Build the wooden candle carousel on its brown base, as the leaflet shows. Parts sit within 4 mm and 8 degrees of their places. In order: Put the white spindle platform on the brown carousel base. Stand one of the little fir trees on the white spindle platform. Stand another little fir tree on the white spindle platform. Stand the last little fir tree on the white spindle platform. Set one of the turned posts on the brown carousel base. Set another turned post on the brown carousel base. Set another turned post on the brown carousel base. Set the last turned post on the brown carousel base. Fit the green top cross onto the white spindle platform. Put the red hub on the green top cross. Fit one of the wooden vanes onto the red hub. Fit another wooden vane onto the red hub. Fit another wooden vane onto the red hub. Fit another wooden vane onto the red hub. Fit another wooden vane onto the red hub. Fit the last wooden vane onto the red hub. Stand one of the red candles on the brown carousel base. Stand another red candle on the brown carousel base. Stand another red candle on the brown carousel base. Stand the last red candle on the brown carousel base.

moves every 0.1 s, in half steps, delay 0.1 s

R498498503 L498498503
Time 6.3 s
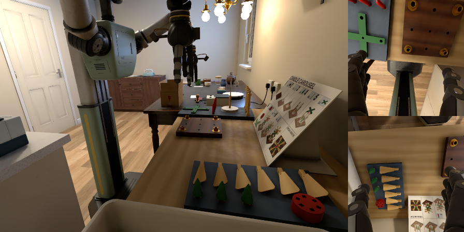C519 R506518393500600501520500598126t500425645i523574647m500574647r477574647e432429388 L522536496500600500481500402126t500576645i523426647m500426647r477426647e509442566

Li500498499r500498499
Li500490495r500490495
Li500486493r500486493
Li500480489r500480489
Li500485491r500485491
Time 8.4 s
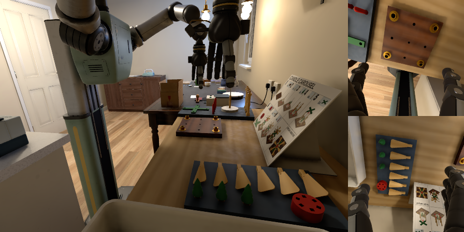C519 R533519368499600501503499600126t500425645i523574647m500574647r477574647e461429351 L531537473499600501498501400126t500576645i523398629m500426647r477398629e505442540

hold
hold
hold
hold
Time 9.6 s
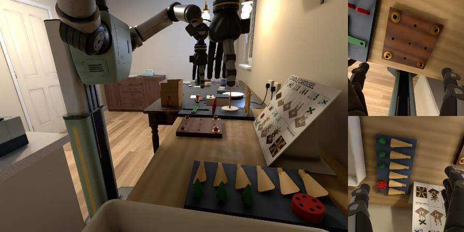C519 R532518369500600500503500600126t500425645i523574647m500574647r477574647e461429351 L533536475498600501502501400126t500574645i523398629m500428647r477398629e505442539

L567512536497466512500t500490500m500510500e507508485
L569514537496464514500t500490500m500511500e512522484
L567518536496464514500t500492500m500511500
L563518536497462512500t500493500m500511500
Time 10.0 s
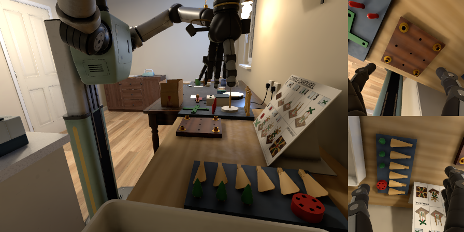C519 R532518369500600500503500600126t500425645i523574647m500574647r477574647e461429351 L550539483487599497530501404102t500562646i523398629m500442647r477398629e507446536

L558518535495462511500t500494500m500511500
L556520539493462512500t500494499m500511500
L553520544493464512500t500493499m500511500
L547518545493464512500t500492499m500511500
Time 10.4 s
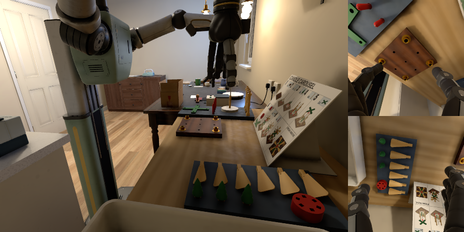C519 R532518369500600500503500600126t500425645i523574647m500574647r477574647e461429351 L563544491479597488555501417082t500555645i523398629m500455647r477398629e511455533

L544518548491462511500t500492500m500512500
L539520552491462511500t500491500m500512500
L534520556490464508500t500491500m500512500
L532518559489462507500t500491500m500512500
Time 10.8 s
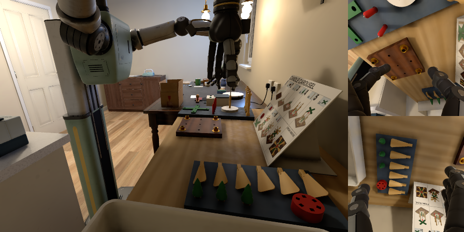C519 R532518369500600501503499600126t500425645i523574647m500574647r477574647e461429351 L572548501476594475576502435060t500546645i523398629m500468647r477398629e514464532

L528518562488462509500t500491500m500506500e506538518
L524520564488464509500t500490500m500505500
L520520568487464506500t500489500
L518520570488462504500t500488500
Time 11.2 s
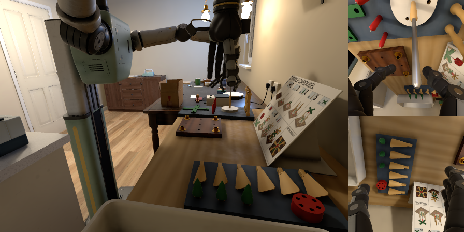C519 R532518369500600501503499600126t500425645i523574647m500574647r477574647e461429351 L579553514480589460591502459042t500536645i523398629m500476647r477398629e514472539

L518520574486462503500t500495500m500502500
L518522574486462503500t500493498i500502502m500513496r500502502
L519524577486464503500t500498500i500499500m500500499r500499500e495552527
L515526560487470502500t500495500m500498500e497552517
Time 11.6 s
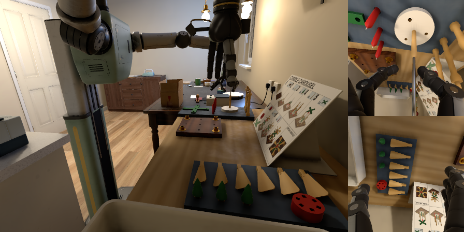C519 R532518369500600500503500600126t500425645i523574647m500574647r477574647e461429351 L584557528489585448599503483029t500529645i523398630m500482645r477398630e514478546

L507526542491478499500t500494499i500501500m500504499r500501500
L502522513496488500500t500488496i500504503m500517494r500504503
L496518491t500499500i500499499m500497501r500499499
L494510487i500498498r500498498
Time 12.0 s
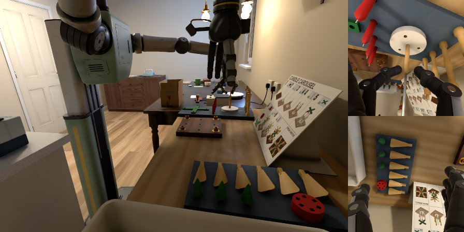C519 R532518369500600500503500600126t500425645i523574647m500574647r477574647e461429351 L586563534496582442600503496014t500521643i523403634m500489643r477403634e513487549

Lt500504502i500494495r500494495
L497498498i500496496r500496496
hold
Li500498498r500498498
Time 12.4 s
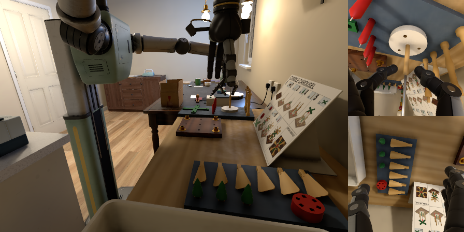C519 R532518369500600500503500600126t500425645i523574647m500574647r477574647e461429351 L586564534496582443600503496029t500524645i523399631m500477647r477399631e513488548

hold
hold
L491496499
L489494498
hold
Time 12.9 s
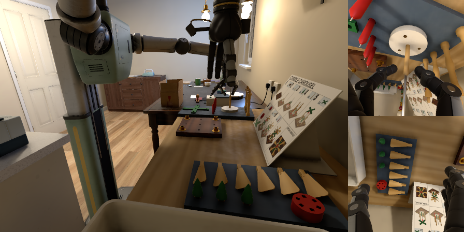C519 R532518369500600500503500600126t500425645i523574647m500574647r477574647e461429351 L586563533496582442600503496030t500524645i523398629m500477647r477398629e513487549

hold
L494500499
L497510489500498500500
L499520478
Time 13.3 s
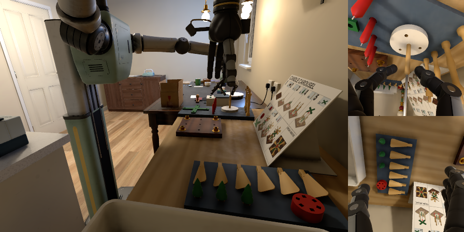C519 R532518369500600500503500600126t500425645i523574647m500574647r477574647e461429351 L586564533496582443600503497030t500524645i523398629m500477647r477398629e513488548

L497524470502498501500
L495522469e503522472
L495514474
L495508481
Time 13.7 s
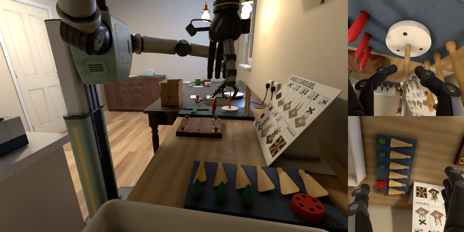C519 R532518369500600500503500600126t500425645i523574647m500574647r477574647e461429351 L586569526496582443600503498030t500524645i523398629m500477647r477398629e513491544

L494502491
hold
hold
hold
hold
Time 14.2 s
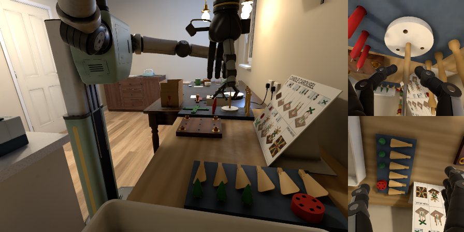C519 R532518369500600500503500600126t500425645i523574647m500574647r477574647e461429351 L586570525496582443600503498030t500524645i523398629m500477647r477398629e514492543

Lt500497500m500504500
Lt500495500m500505500
Lm500505500
Lt500495500m500505500
Lt500496500m500505500
Lt500496500m500505500
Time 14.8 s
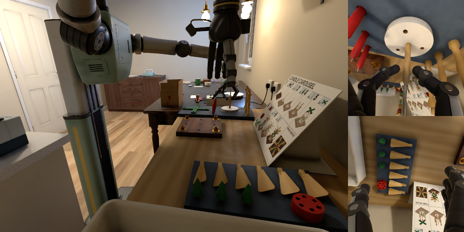C519 R532518369500600500503500600126t500425645i523574647m500574647r477574647e461429351 L586570525496582443600503498020t500520645i523398629m500482647r477398629e514492543

Lt500496500m500505500
Lt500496500m500505500
Lt500496500m500505500
Lt500498500m500506500
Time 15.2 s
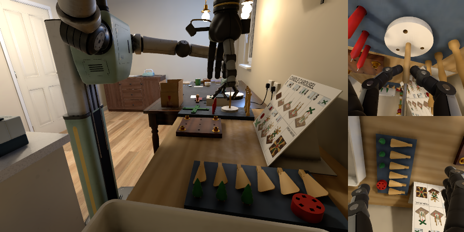C519 R532518369500600500503500600126t500425645i523574647m500574647r477574647e461429351 L586570525496582443600503498010t500515645i523398629m500488647r477398629e514492543

Lt500498499i500501501m500505498r500501501
Lt500495498i500506505m500509496r500506505
L496494500
L496482500t500493498i500506505m500509496r500506505
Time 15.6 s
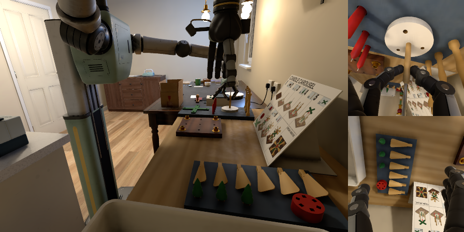C519 R532518369500600500503500600126t500425645i523574647m500574647r477574647e461429351 L586569525496582443600503498008t500515645i523402633m500490647r477402633e514492543

L495470501i500506505r500506505
L495466501i500506505r500506505
L491464492i500507505r500507505
L486464477i500503502r500503502e500478507
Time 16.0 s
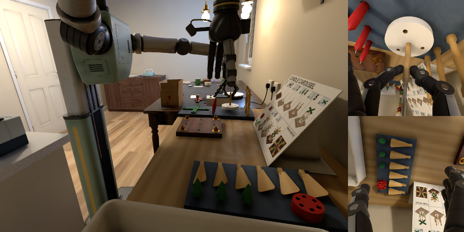C519 R532518369500600500503500600126t500425645i523574647m500574647r477574647e461429351 L586563525496582443600503498007t500514645i523408638m500489647r477408638e514487544

L483470466e500482507
L478484463499498502500i500501501r500501501e500498504
L475494464e493508526
L476496467e487512555
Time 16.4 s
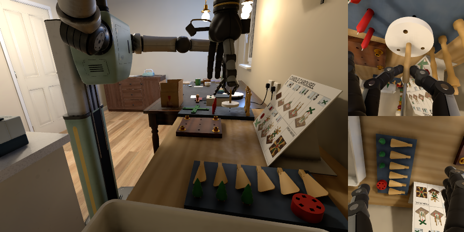C519 R532518369500600501503499600126t500425645i523574647m500574647r477574647e461429351 L583560517496582443600504499007t500514645i523410639m500489647r477410639e513486547

L479488469i500499499r500499499e485514556
L479490466e488518539
Re508498502 L472490443498498499500e483526539
L459492417e481522540
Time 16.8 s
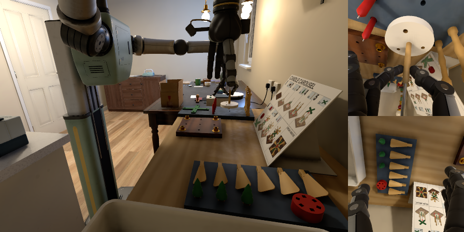C519 R532518369499600500503500600126t500425645i523574647m500574647r477574647e461429351 L579558508497582443600504500007t500514645i523412641m500489647r477412641e509491560

L448490408499498497500e481512540
L434496408500498500500e482508534
L425492419500496500500
L417492429
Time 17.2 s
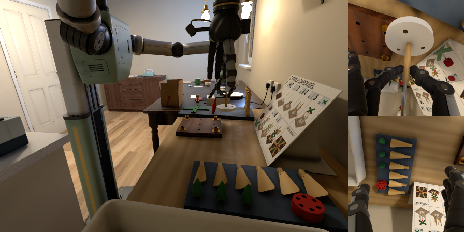C519 R532518369499600501503499600126t500425645i523574647m500574647r477574647e461429351 L568557491498582443600503502007t500514645i523413641m500489647r477413641e506492567

L409494442497498501500
L403494452497498501500
L400496460498498499500
L400498465498498499500
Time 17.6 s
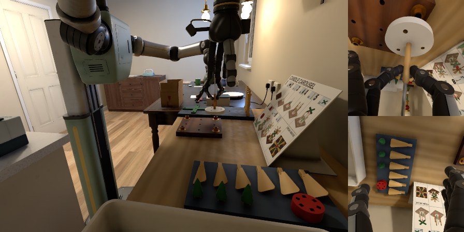C519 R532518369500600500503500600126t500425645i523574647m500574647r477574647e461429351 L546556477501582443600502504007t500514645i523413641m500489647r477413641e499499576

L411502469
L430508476
L459518487499500502500
L482524496
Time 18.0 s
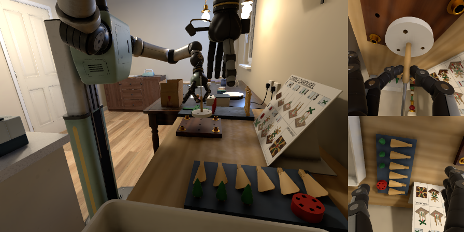C519 R532518369500600501503500600126t500425645i523574647m500574647r477574647e461429351 L531559472501582443600502505007t500514645i523413641m500489647r477413641e496504578

L495516501
L498506503
hold
L497498501
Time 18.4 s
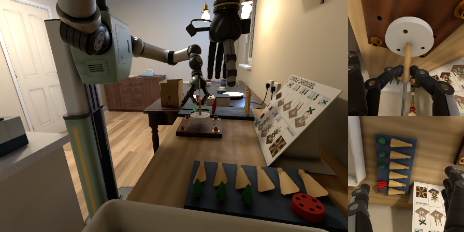C519 R532518369500600500503500600126t500425645i523574647m500574647r477574647e461429351 L531561472501582442600503505007t500514645i523413641m500489647r477413641e496505578

hold
hold
L499498502
L501498503
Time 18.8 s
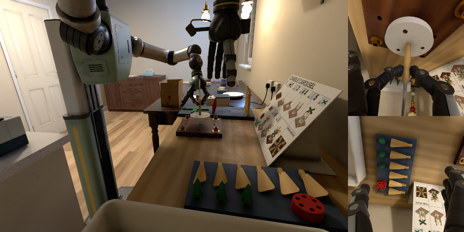C519 R532518369500600500503500600126t500425645i523574647m500574647r477574647e461429351 L531561472500582442600503505007t500514645i523413641m500489647r477413641e496505578

L501498503501500498500
hold
hold
L496506500
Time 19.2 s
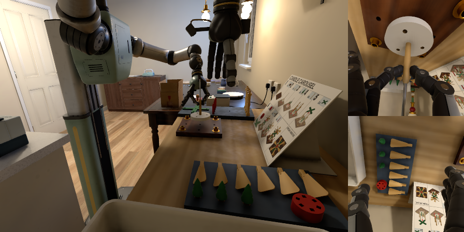C519 R532518369500600500503500600126t500425645i523574647m500574647r477574647e461429351 L531561472501582443600502505007t500514645i523413641m500489647r477413641e496505578

L494512499
L496514500
L498512499
hold
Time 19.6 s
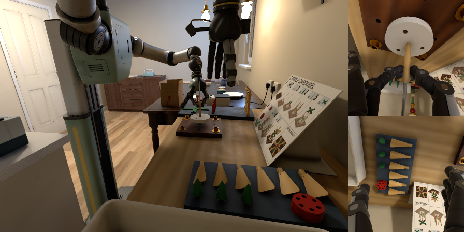C519 R532518369500600500503500600126t500425645i523574647m500574647r477574647e461429351 L530564472501582443600502505007t500514645i523413641m500489647r477413641e496506578

L497500501
hold
hold
L498500503
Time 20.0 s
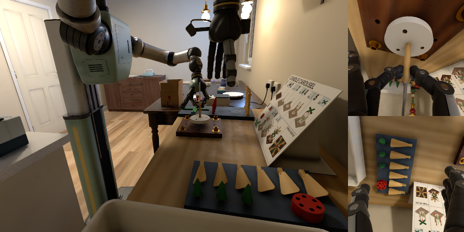C519 R532518369500600500503500600126t500425645i523574647m500574647r477574647e461429351 L530565471501582443600502505007t500514645i523413641m500489647r477413641e496507578

L498502503
L496502502
L497504501
L497506501
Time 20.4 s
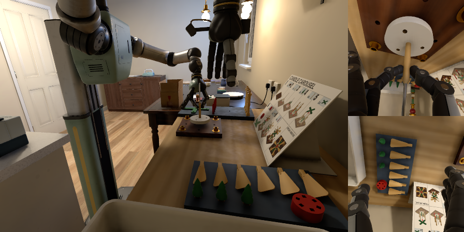C519 R532518369500600500503500600126t500425645i523574647m500574647r477574647e461429351 L530566472501582443600502505007t500514645i523413641m500489647r477413641e495507578

L497506501
hold
hold
hold
L499508502
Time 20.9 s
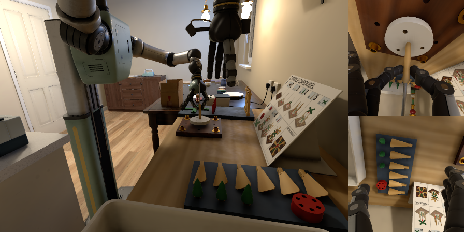C519 R532518369500600500503500600126t500425645i523574647m500574647r477574647e461429351 L530567471501582443600502505007t500514645i523413641m500489647r477413641e495508578

L499518502
L499514502
hold
hold
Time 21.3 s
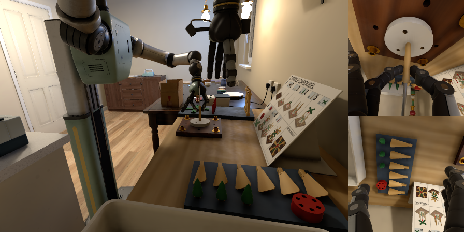C519 R532518369500600500503500600126t500425645i523574647m500574647r477574647e461429351 L531569472501582443600502505007t500514645i523413641m500489647r477413641e495509578

hold
Ri500502499r500502499
Ri500510496r500510496
Ri500517491r500517491
Ri500516491r500516491
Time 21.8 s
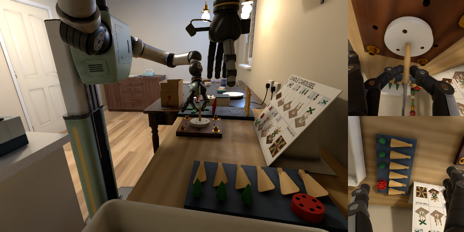C519 R532518369500600500503500600126t500425645i523582643m500574647r477582643e461429351 L530569472501582443600502505007t500514645i523413641m500489647r477413641e495509578

Ri500516490r500516490
Ri500515489r500515489
Ri500510492r500510492
Ri500506495r500506495
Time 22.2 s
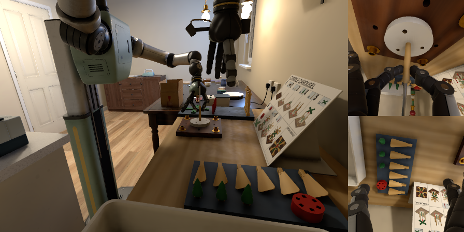C519 R532518369500600500503500600126t500424645i523600632m500574647r477600632e461429351 L530569472501582443600502505007t500514645i523413641m500489647r477413641e495509578

hold
R497498501
R497498498
R496496495500502500500
R494494491501504498500
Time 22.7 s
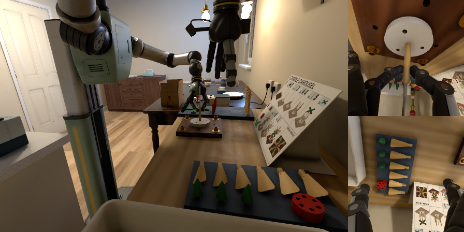C519 R532518369500600500503500600126t500424645i523603629m500574647r477603629e461429351 L530569472501582443600502505007t500514645i523413641m500489647r477413641e495509578

R491492488499506497500
R488490481499506497500e488496497
R487488478499506497500e485494498
R486488477501508498500e483496494
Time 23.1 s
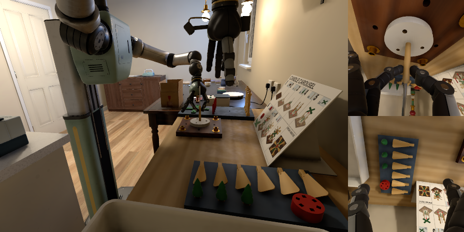C519 R531517365501600501507499600126t500424645i523603629m500574647r477603629e457428349 L530569471501582443600502505007t500514645i523413641m500489647r477413641e495509578

R483488473502510497500e477498491
R481488470500512496500e474500489
R478488468500512496500e472500488
R474488466502512497500e471502487
